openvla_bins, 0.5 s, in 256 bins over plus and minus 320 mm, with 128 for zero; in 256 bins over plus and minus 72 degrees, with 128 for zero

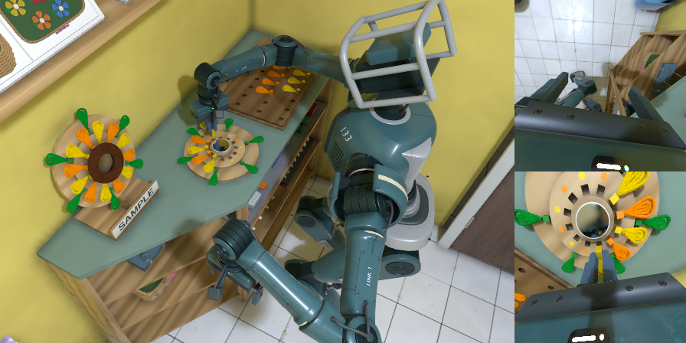R -148 -140 1351, -3 63 78, -80 45 -40, 10. L -50 255 954, -2 62 78, -80 -48 36, 110. Base. Camera 1840, 3 -63 -78

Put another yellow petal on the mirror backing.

128 132 132 128 128 128 0 128 128 128 128 128 128 255 128 128 128
